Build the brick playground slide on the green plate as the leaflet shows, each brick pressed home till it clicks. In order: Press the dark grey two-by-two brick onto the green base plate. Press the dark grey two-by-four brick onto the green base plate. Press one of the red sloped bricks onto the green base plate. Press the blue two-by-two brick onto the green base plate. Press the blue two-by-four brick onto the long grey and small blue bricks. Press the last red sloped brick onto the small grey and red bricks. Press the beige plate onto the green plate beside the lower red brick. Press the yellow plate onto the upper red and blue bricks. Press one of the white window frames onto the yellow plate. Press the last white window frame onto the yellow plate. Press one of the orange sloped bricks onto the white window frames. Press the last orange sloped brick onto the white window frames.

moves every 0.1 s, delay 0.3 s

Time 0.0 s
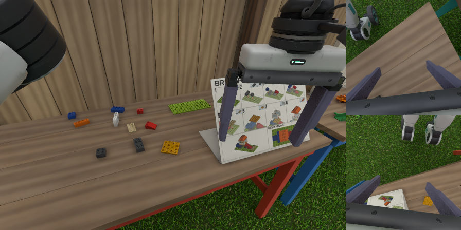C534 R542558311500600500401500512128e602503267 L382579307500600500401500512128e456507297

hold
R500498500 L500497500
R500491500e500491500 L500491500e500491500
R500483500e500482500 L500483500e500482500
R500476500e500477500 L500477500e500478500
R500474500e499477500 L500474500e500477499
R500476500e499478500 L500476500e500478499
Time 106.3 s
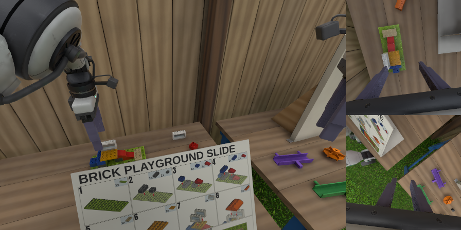C534 R586562321500600500551500586039e617510255 L437598356500600500526500404086e465504291

hold
B500500502
B500500510
B500500522
R499500501 L499500500 B500500534
B500500545
L499500499 B500500555
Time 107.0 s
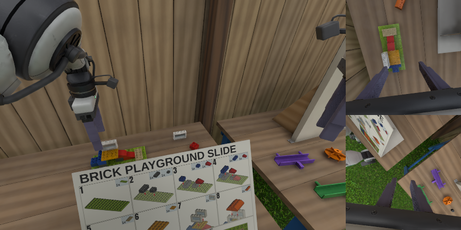C534 R586562321500600500551500586039e617510255 L437598356500600500527500404086e465504292

R499500500 L499500499 B500500563
L499500500500499500500 B500500569
R499500500 B500500574
B500500576
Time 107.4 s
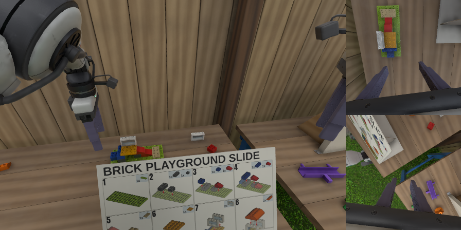C534 R586562321500600500551500586039e617510255 L437598356500600500527500404086e465504292

B500500576
B500500575
B500500572
B500500566
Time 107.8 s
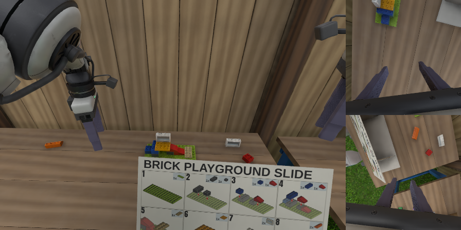C534 R586562321500600499551501586039e617510255 L437598356500600500527500404086e465504292

B500500558
B500500550
B500500540
B500500528
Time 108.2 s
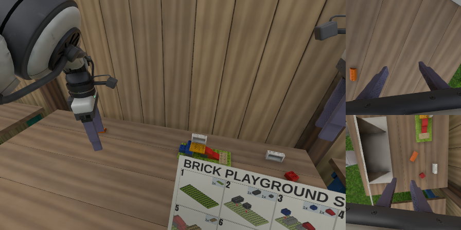C534 R586562321500600499551501586039e617510255 L437598356500600500527500404086e465504291

R501500500 L501500500 B500500516
R502500499 L502500500 B499500508
L502500500500501500500 B498500514
L500500500 B496500530
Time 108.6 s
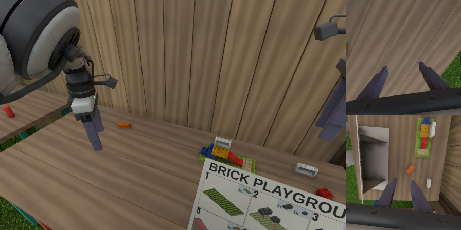C534 R586562321500600499551500586039e617510255 L437598356500600500527500404086e465503292

R498499501 L498500500500500500500 B493500547
L497501500 B491500559
R499500500 L498500499 B490499564
B491499563
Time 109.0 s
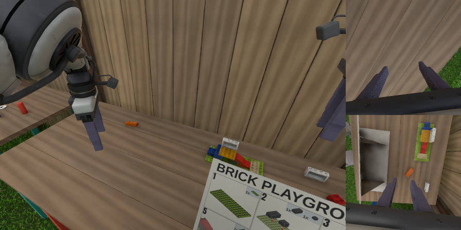C534 R586562321500600500551500586039e617510255 L437598356500600500526500404086e465504292

R500500500 B492500555
R500500500 L501500500 B494500542
L501500500 B497500525
hold
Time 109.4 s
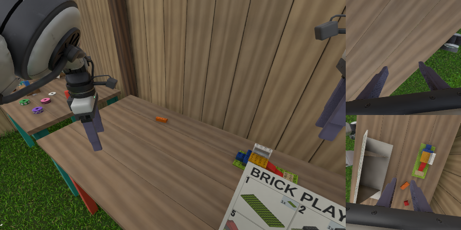C534 R586562321500600500551500586039e617510255 L436598356500600500527500404086e465504292

R502501499 L503500501
hold
L500500500
hold
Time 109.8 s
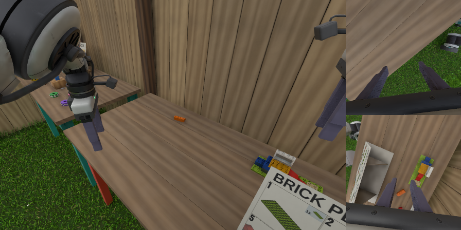C534 R586562321500600499551500586039e617510255 L437598356500600500527500404086e465503292

R500500501
hold
R500500500
hold
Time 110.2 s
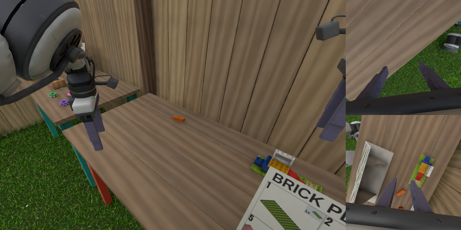C534 R586562321500600500551500586039e617510255 L437598356500600500527500404086e465504292

hold
R511502498500501500500
R524505496500503500500
R535513495500504500500
R541522494500505500500
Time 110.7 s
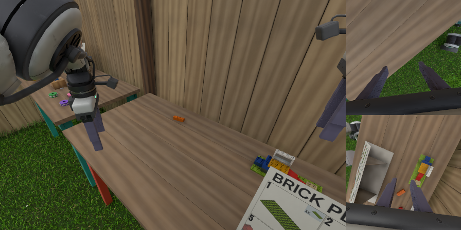C534 R587562321500600500551500586039e617510255 L437598356500600500527500404086e465504292

R543529493500505500500
R541532493500505500500
R539534494500504500500
R537536494500504499500e510515486
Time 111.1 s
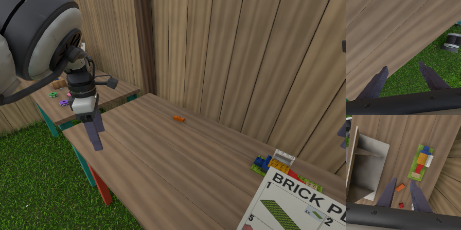C534 R602569318500600500557501582039e623515249 L437598356500600500527500404086e465504292

R536537494500504499500e509514486
R536537494500504500500e508515488
R536538494500504500500e506513492
R536538495500504499500
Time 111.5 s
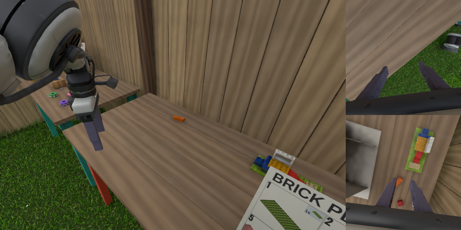C534 R619584315500600499562501579039e629523242 L437598356500600500527500404086e465504292

R535537495501505499500
R536537494501505500500
R537536494500504500500
R538535494500504499500
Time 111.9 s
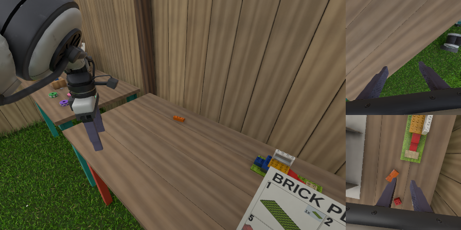C534 R635601313500600499566501575039e631529239 L437598356500600500527500404086e465504292

R539532494501505499500
R541529494501505500500
R539522495500504500500
R534515496500504499500
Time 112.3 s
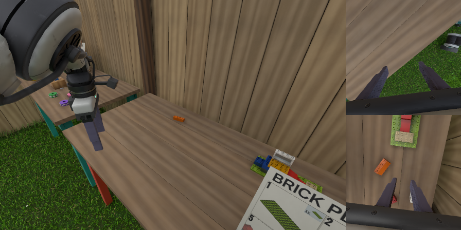C534 R651616310500600499571501570039e632535239 L437598356500600500527500404086e465504292

R525508496
R517503497500502499500
R508500499
hold
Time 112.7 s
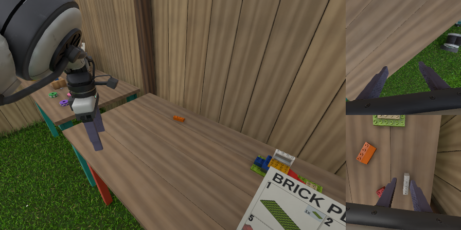C534 R667625307499600499576501565039e631540244 L437598356500600500527500404086e465504291

hold
hold
R501505500500495500500
R501511499500490500500
R500518499500492500500
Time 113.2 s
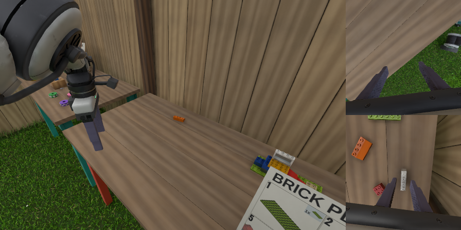C534 R670625307500600499577501564039e630541246 L437598356500600500527500404086e465504292

R499521500500497500462
R500516501
R500508500
R500503500
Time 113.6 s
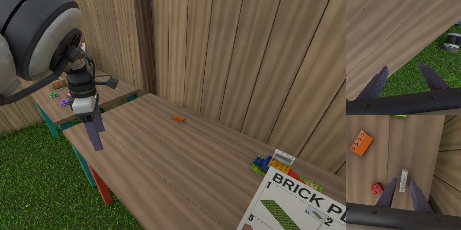C534 R670630307500600499570501571039e630543247 L437598356500600500527500404086e465504292

hold
hold
hold
hold
